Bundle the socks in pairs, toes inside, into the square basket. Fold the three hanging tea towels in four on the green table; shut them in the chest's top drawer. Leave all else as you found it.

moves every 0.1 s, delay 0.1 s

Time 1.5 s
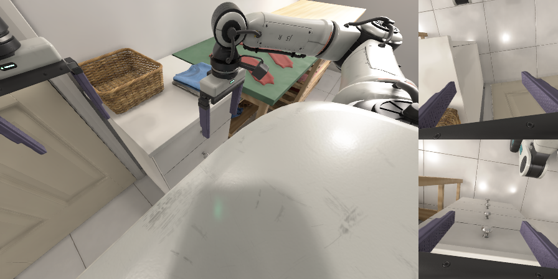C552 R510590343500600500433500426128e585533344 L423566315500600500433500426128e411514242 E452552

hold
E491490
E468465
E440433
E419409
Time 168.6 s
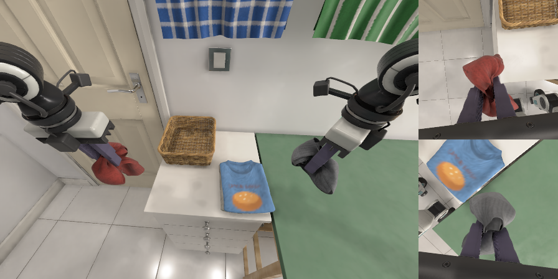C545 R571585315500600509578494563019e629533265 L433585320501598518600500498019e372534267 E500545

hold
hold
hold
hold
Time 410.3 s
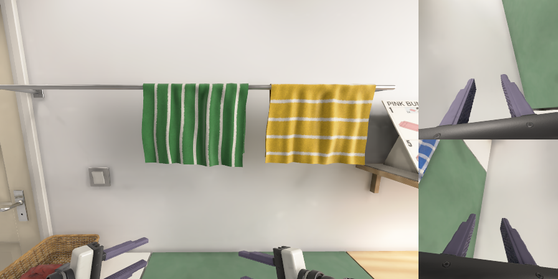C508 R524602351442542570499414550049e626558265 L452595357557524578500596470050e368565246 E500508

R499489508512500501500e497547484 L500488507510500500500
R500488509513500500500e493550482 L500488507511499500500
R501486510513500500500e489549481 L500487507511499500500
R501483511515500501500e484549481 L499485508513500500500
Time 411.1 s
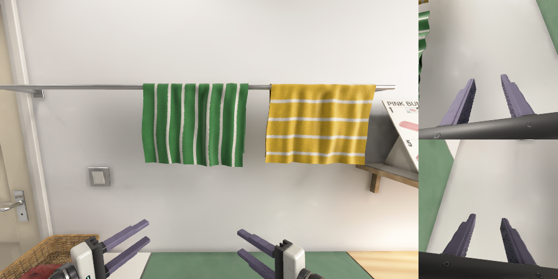C508 R524588360442508581500400509049e614596251 L451582364557494582500600507050e376586244 E500508

R500480511517500500500e480522497 L500483508514499500500
R500480510517500501500 L500483507514499500500
R500480509517501501500 L500482507514500500500e510508509
R500481508516500500500 L500481507513500500500e507503512
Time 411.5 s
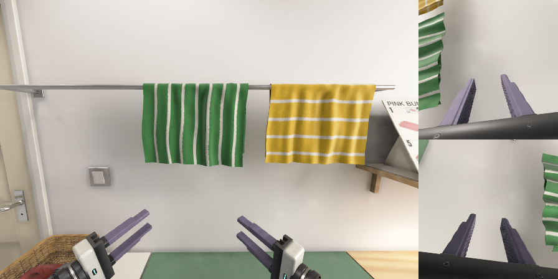C508 R525579365442486580500401483049e606603251 L451575368557477579500596529050e381592247 E500508

R500481508516500500500 L500481507513500500500e507503513
R499481508515500500500 L501482506513500500500e508502514
R499480508515500500500e492498512 L500481506512500500500e507499514
R500481507515500500500e494496514 L500482506512500500500e506498515
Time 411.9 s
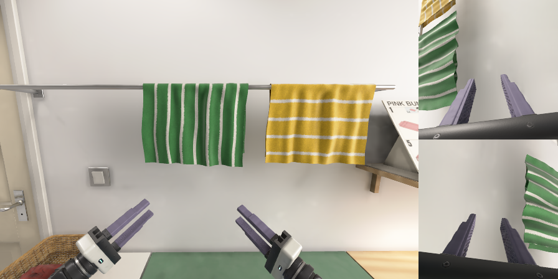C508 R524570368442467574500409460049e602604256 L451566370557461572500588548050e384593253 E500508

R501481507514500501500e495495516 L500482506512500500500e505497516
R500482506514500501500e496493517 L500482505511500500500e505495516
R500481506514500500500e496491518 L500481504511500500500e505494516
R500482506513500500500e496489518 L500482505511500500500e505493516
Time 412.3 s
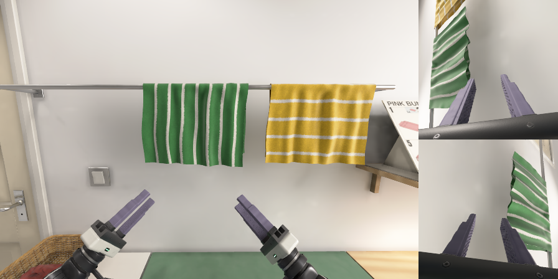C508 R525562371442451565501420440049e600601263 L451558373557449564500578563050e387591260 E500508

R500484505511500500500e496489517 L500484505510500500500e505492516
R500490503507500500500e498493510 L500490502506500500500
L500497500
hold
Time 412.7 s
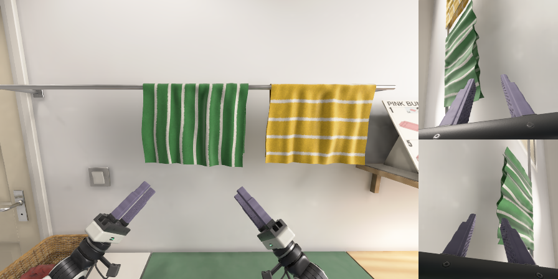C508 R525556373442442558501429429049e599598268 L451552374557441557500570572050e388589265 E500508

hold
R500493502504501500500e498495507 L499493502504500499500e502496506
R500486504509501500500e496490513 L499487503507500499500e504493512
R500490504 L500490503505500500500e503494509
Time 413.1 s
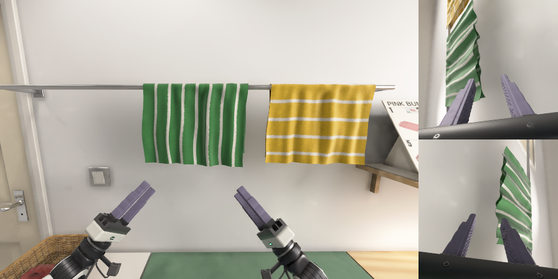C508 R524554374443439555500433426049e598596271 L451550375557439555500567574050e389587267 E500508

R500497501502500500500
hold
L500500500
R500499501 L500499501501500500500
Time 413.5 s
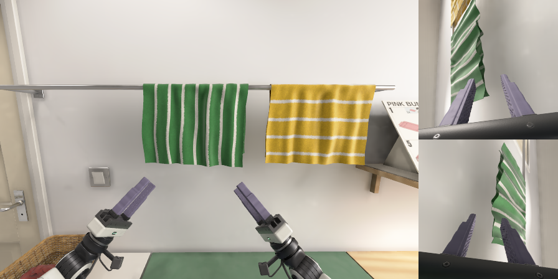C508 R524552374443437553500436423049e598595272 L451549375557437553500565576050e389587268 E500508

R500493504504500500500e498493509 L498492502505500500500e503495508
R500485507509500500500e494485518 L497484504509500500497e506490515
R499482508512500500500e490482522 L496481506511499500500e509487519
R499481508512500500497e488482522 L496481506511499500500e511486520
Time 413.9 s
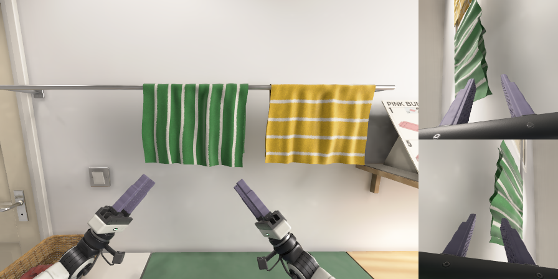C508 R524548376443433547500443418049e595590278 L450544377557432547500557582050e392583274 E500508

R499481507511500500500e487481521 L497481506511500500500e512486521
R499482506510500500500e487481519 L497482505510500500500e512486520
R500484504506500500500e494486512 L498484503506500500500e506488512
R500486501e502490505 L500486500502500500500e499490504
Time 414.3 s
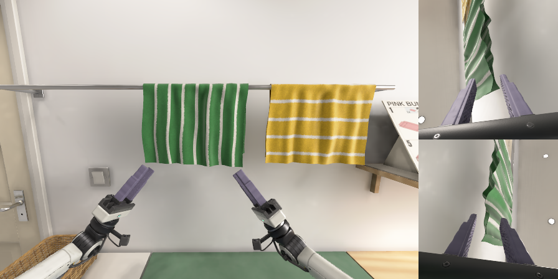C508 R524540379443426535500457410046e590582286 L449536379557426536500543590047e397577282 E500508

R500488500e505492501 L500487499e495492500
R500488499e506493501 L500488499e495493499
R500493497 L500493497e493496496
R500497493 L500496493
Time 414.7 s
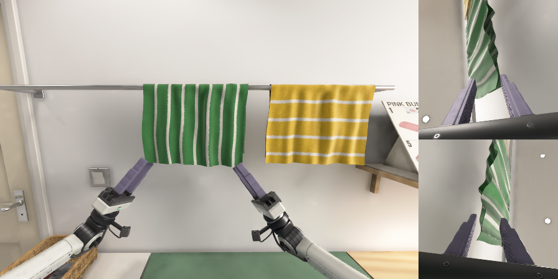C508 R524535379443426535500458409046e593580286 L449531378557426535500543590047e394574281 E500508

R501498491 L500499492
R500498490 L500499491
R500498489 L501497489
R500496488 L503495488
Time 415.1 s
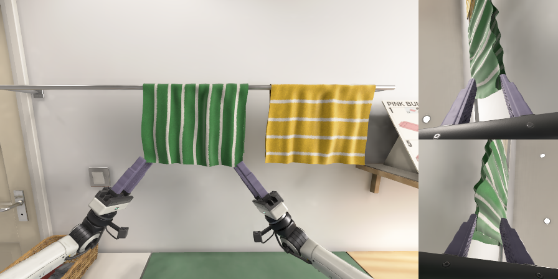C508 R524534375443426535500457410046e597581283 L449530375557426535500543590047e390574278 E500508

R500494493 L503494493
R500493500 L503494500
R500493503 L502493503
R500493503 L502493503
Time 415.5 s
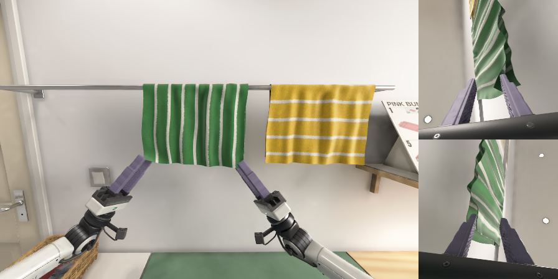C508 R524531373443426535500457410046e598580283 L450527373557426535500543590047e389574277 E500508

R500492503 L502492503
R500493503 L502493503
R500496502 L501496502
hold
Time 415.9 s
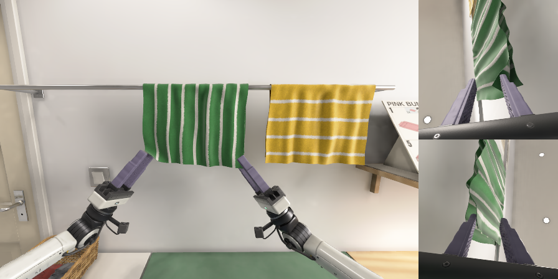C508 R524528374443426535500458409046e598579284 L451524374557426535500542591047e390573278 E500508

hold
hold
R500504502 L500504503
R500507504 L499508505
R499509506 L499509506
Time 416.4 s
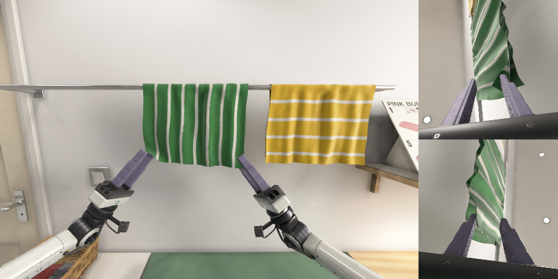C508 R524529375443426535500457409046e597579284 L451525375557426535500543590047e391573279 E500508

R499508506 L499508506
R500505506 L499505506
R500502506 L499502506
R500501506 L499500507
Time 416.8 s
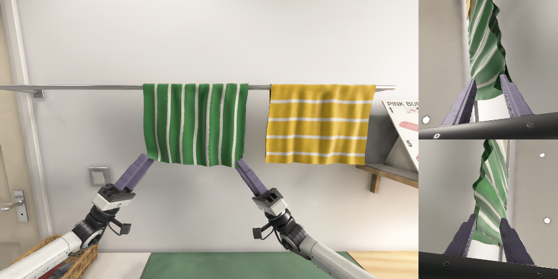C508 R524532377443426535500457410046e594579286 L450528377557426535500543591047e394573281 E500508

R500501506 L500501507
R500500504 L500501504
hold
hold
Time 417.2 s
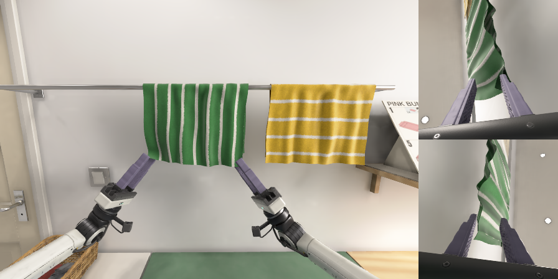C508 R524532379442426535500458409046e593578287 L450528379557426535500543591047e395573283 E500508

hold
R500501501
hold
hold
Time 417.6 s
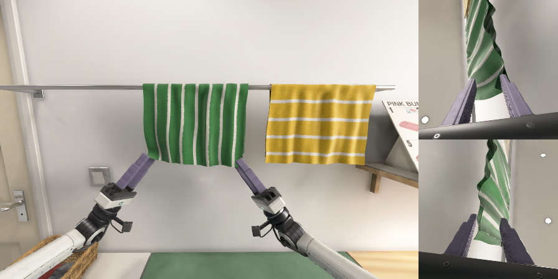C508 R524532379443426535500457410046e592578287 L450528379557426535500543590047e395573283 E500508

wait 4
L499504499501500500500
L498507497
L498509497
L497508497
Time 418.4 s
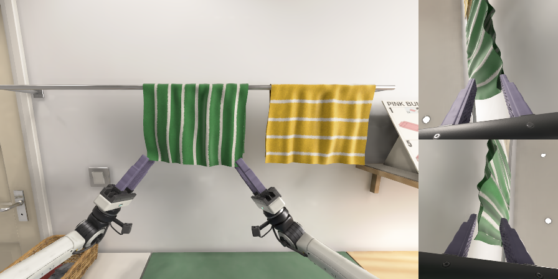C508 R524532379443426535500457410046e592578287 L450530379557426535500542591047e395574282 E500508

L498508499
L499507500
L499507501
L499507501
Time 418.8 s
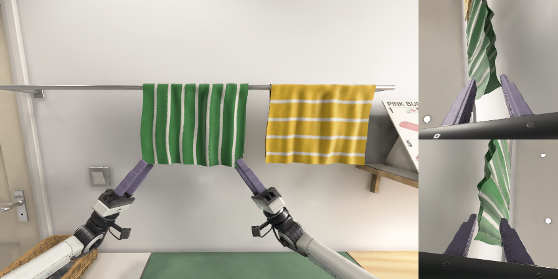C508 R524532379443426535500457410046e592578287 L449533378557425535500542591047e396575282 E500508

hold
hold
hold
hold
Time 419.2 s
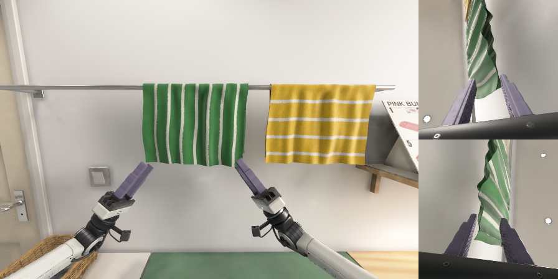C508 R524532379443426535500457410046e592578287 L449535378557425535500542591047e396576282 E500508

hold
hold
hold
hold
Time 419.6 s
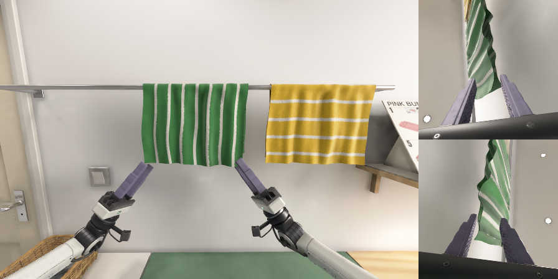C508 R524532379443426535500457410046e592578287 L449535378557425535500542591047e396576282 E500508

hold
hold
hold
hold
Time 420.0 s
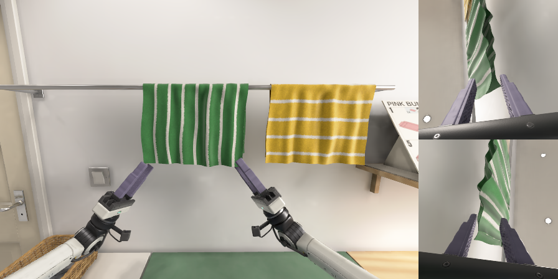C508 R524532379443426535500457410046e592578287 L449535378557425535500542591047e396576282 E500508

hold
hold
hold
L495500498
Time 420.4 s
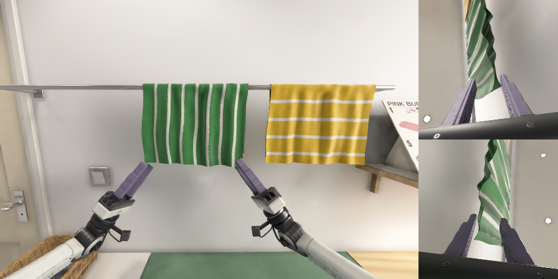C508 R524532379443426535500457410046e592578287 L449535378557425535500542591047e396576282 E500508

L491499495
L490499493500500501500
L491498494
R501499500501500500500 L496496498
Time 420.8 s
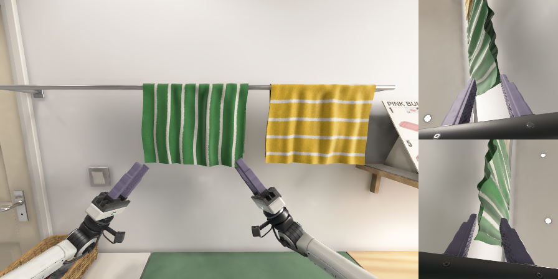C508 R524532379443426535500457410046e592578287 L445534376558426535499542591047e392575279 E500508

L501494502
R500498500 L505493503
R500496500 L505493503
R500494501 L506491503
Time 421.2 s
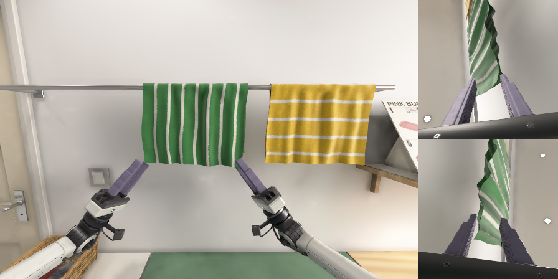C508 R524531380442426534500458409046e592578287 L446531377558426534499542591047e393574280 E500508

R500495501 L507490504
R500495501 L507489505
R500495501 L507488505
R500495501 L508489505499500500500
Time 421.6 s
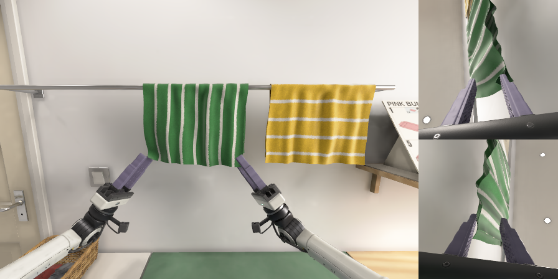C508 R524529380443426534500458409046e592577288 L449526379558426534499542591047e395572282 E500508

R500495501 L507490504
L504493502
hold
hold
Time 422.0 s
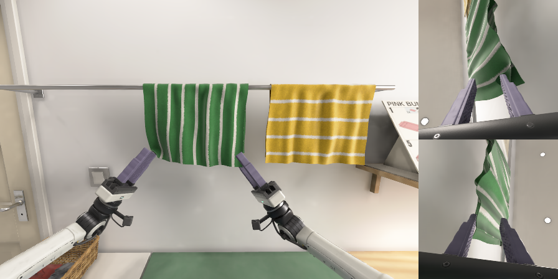C508 R524527380443426534500458409046e592576288 L451523380558426535499542591047e395571283 E500508

hold
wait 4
L496505498
L493511496
L492513495500500499500
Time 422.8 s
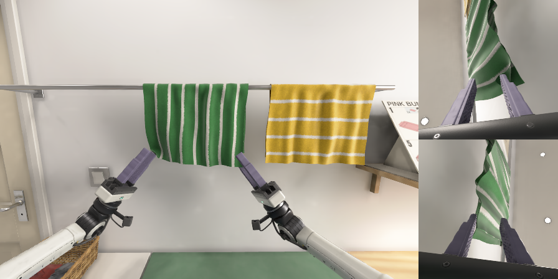C508 R524527380443426534500458409046e592576288 L450525379558426535499543591047e394572282 E500508

L492512495
L492512495
L491512496
L490509498
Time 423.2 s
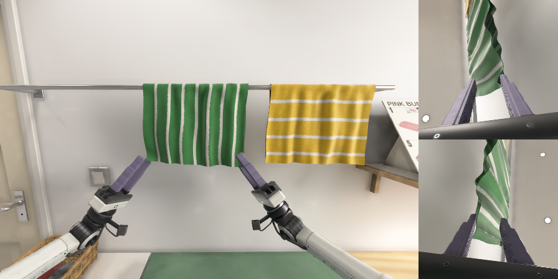C508 R524527380442426534500458409046e592576288 L446531377557426535500543590047e393574280 E500508

L488505500
L487503501
L488502501
L492496502
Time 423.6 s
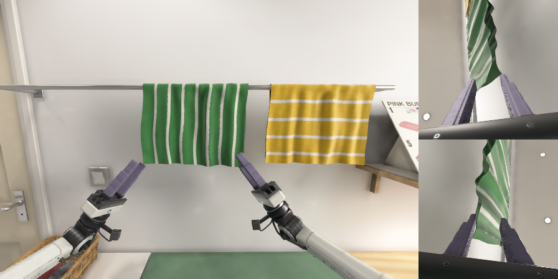C508 R524527380442426534500458409046e592576288 L441533377557426535500543591047e392574280 E500508

L496489502
L497487502
L497486502
L497486503
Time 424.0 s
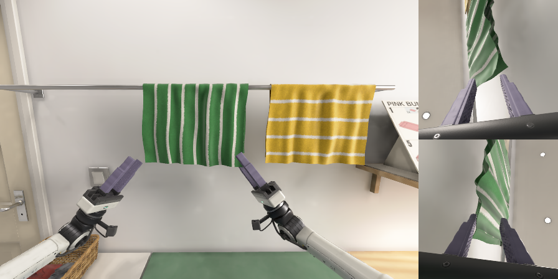C508 R524527380443426534500458409046e592576288 L439529378557426535500542591047e392571280 E500508

L498488502
L499493501
hold
hold
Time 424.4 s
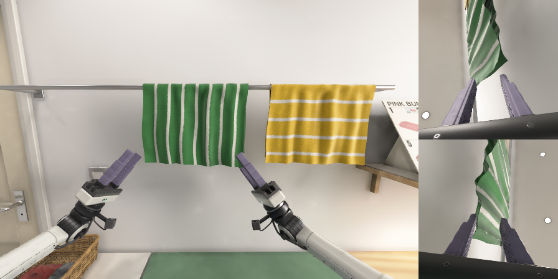C508 R524527380443426534500458409046e592576288 L438524379557426535500542591047e391570281 E500508

L500500500
hold
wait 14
L504500500
L509500501
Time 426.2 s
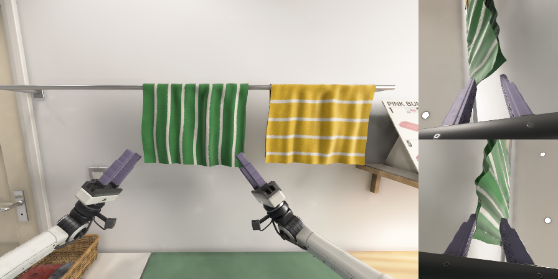C508 R524527380442426534500458409046e592576288 L439524379557426535500542591047e391570281 E500508

L511500501
L511500500
L511500500501500500500
L510499501
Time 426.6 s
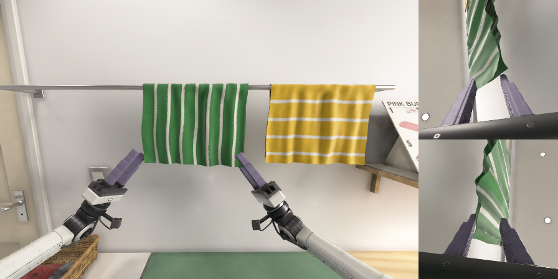C508 R524527380443426534500458409046e592576288 L444525379557425535500542591047e393571282 E500508

R500500500 L509499502
L508499502
L508499502
L508499503
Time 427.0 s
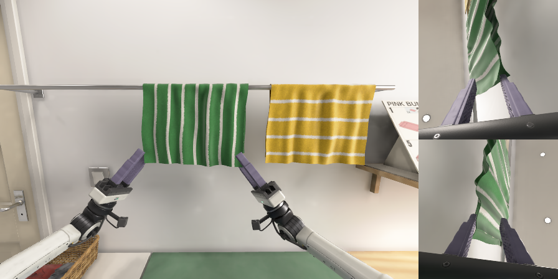C508 R524527380443426534500458409046e592576288 L447524380557425534500542591047e395571283 E500508

L506499502
L505499502
L504499502
L504500502
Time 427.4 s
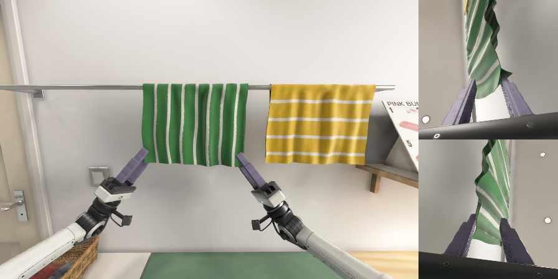C508 R524527380443426534500458409046e592576288 L450524381557425534500542591047e396571284 E500508

hold
L501500500
hold
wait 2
R500501501500500500491 L500501501500500500490
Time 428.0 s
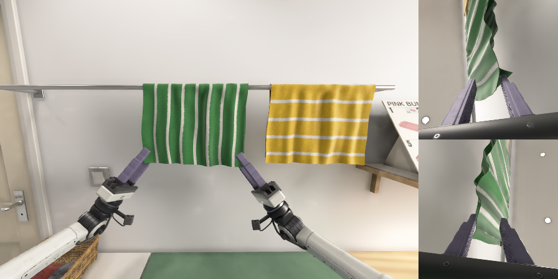C508 R524527380443426534500458409046e592576288 L451524381557425534500542591047e397571284 E500508

R500502503500500500482 L500502502499500500481
R500502503 L500502503
R499502503500499500473 L499502503500500500472
R499502504 L500501503
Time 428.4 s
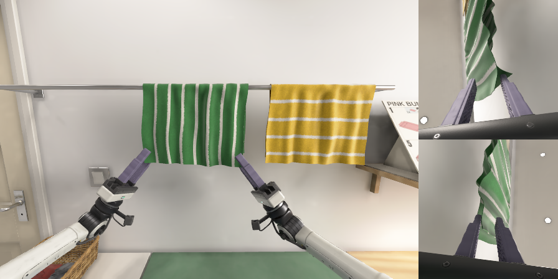C508 R524528382442426534501458409019e591576289 L450524382557426535500542591030e397571285 E500508

R500502503499500500491 L500502503500500500480
R500502503 L501502503
R501502503500500500495 L500502503500500500495
R500502503500500500495 L500502503499500500495
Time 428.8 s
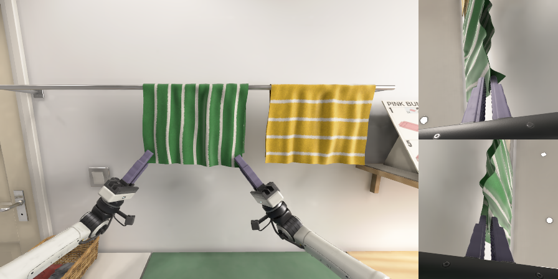C508 R524529383442426534501458409002e590576290 L450525384557426535500542591002e399571286 E500508

R499502503 L500502502
hold
R500501501 L500501501
hold
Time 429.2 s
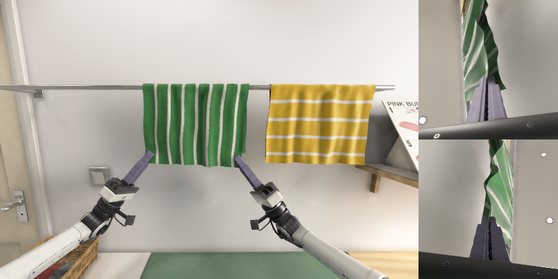C508 R524530384442426534501457410002e589576290 L450526384557426535500543590002e399571286 E500508

hold
hold
hold
hold
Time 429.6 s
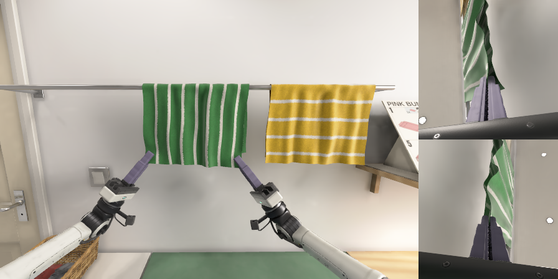C508 R524530384442426534501457410002e589576290 L450526384557426535500543590002e399571286 E500508

R501496487496501500500 L499498488496500500500
R501492474492501500500e539508476 L499495475492500500500
R500488465489500500500 L499493465490500500500
R499488462487500500500 L500493461488501500500
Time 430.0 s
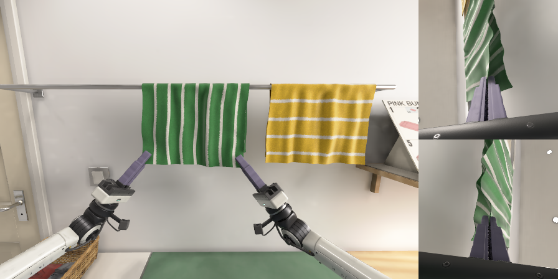C508 R524527375443430543500447415002e602578282 L450524375557430543499552585002e387572275 E500508

R499488460487500500500 L500494460487501500500
R499487460488500500500 L501493460488501500500
R498489466491500500500 L502495466490502500500
R498495482496500500500 L502498482
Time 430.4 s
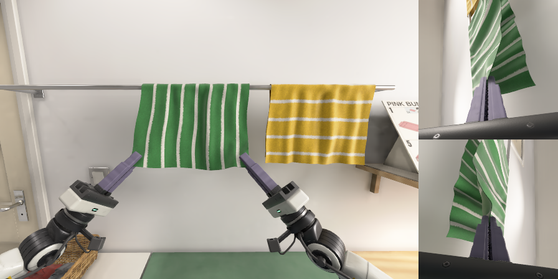C508 R524522358443440556499432426002e610587268 L450522359557439555500568574002e373569257 E500508

R499499496
hold
hold
hold
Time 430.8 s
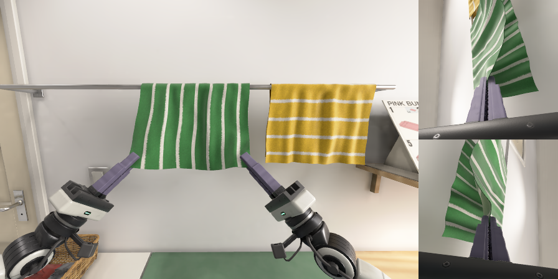C508 R524521357443440556499432427002e609589267 L450522357558440555501568573002e372569256 E500508

hold
L500499500
hold
hold
hold
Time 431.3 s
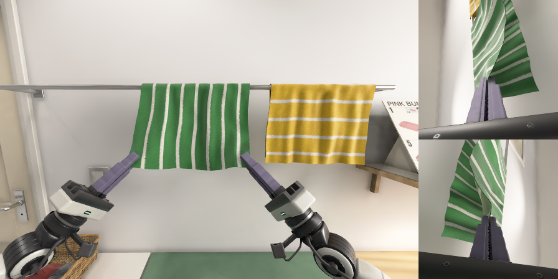C508 R524521357443440556499432426002e610589267 L450521357558439555501568574002e372569256 E500508

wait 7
L501500500e501505499
Le503511499
Le504514498
R500499499499500500500 L499499499499500500500e504512498
